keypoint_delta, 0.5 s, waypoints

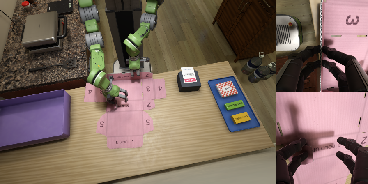R -151 848 362, 27 96 -3, 96 -27 2, 66, tips 18 -41 147, 18 41 146, -18 41 146, -18 -41 146. L -54 842 535, 0 99 -11, 3 -11 -99, 0, tips 18 5 145, 18 -6 146, -18 -7 145, -18 5 146. Base. Camera 897, -4 90 43, 100 4 0

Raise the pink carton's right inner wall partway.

R436481555523501482525480489t500500500i500500500m500500500r500500500 L501505499500501498500501507t500472481i500545462m500543464r500457465 B500500500
